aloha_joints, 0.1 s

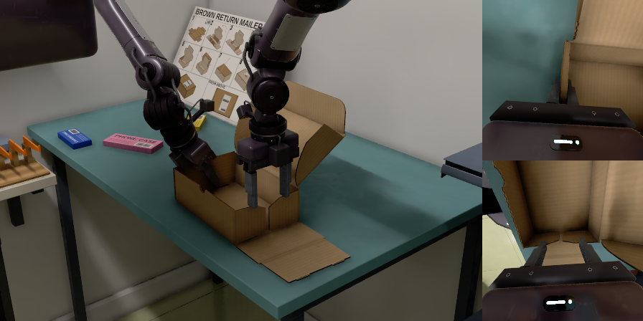R joints 81 26 -120 92 -56 -10 65, 426 -118 83, 1 0 -100, 100 1 1, 65. L joints 64 31 -121 97 -24 -52 136, 436 110 30, 51 0 -86, 0 -100 0, 9. Torso joints 858. Base. Camera -221 -1006 635, 50 77 -40, 83 -56 -2
[1.121, 0.548, -2.115, 1.694, -0.416, -0.905, 2.381, 0.08, 1.414, 0.458, -2.096, 1.614, -0.977, -0.175, 1.137, 0.59, 0.858, 0.000, 0.000, 0.000]

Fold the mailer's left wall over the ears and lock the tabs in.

[1.097, 0.525, -2.128, 1.631, -0.385, -0.874, 2.364, 0.07, 1.399, 0.450, -2.104, 1.593, -0.969, -0.170, 1.129, 0.60, 0.856, 0.000, 0.000, 0.000]
